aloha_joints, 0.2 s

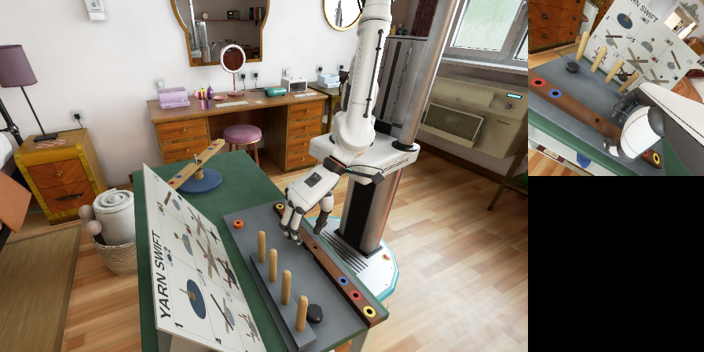R joints -38 17 136 -99 30 124, 482 228 48, 0 0 -100, 99 -13 0, 47, tips 21 32 176, 33 100 178, 9 100 178, -14 57 94, -31 55 84. Torso joints 539. Base. Camera 882 619 577, -47 -71 -53, -84 55 0
[-0.665, 0.294, 2.374, -1.735, 0.519, 2.162, 0.35, 0.021, 0.032, 0.176, 0.033, 0.100, 0.178, 0.009, 0.100, 0.178, -0.014, 0.057, 0.094, -0.031, 0.055, 0.084, 0.539, 0.000, 0.000, 0.000]

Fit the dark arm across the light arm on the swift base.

[-0.661, 0.329, 2.372, -1.809, 0.513, 2.247, 0.35, 0.022, 0.032, 0.176, 0.033, 0.101, 0.178, 0.009, 0.101, 0.178, -0.014, 0.057, 0.094, -0.030, 0.055, 0.084, 0.539, 0.000, 0.000, 0.000]
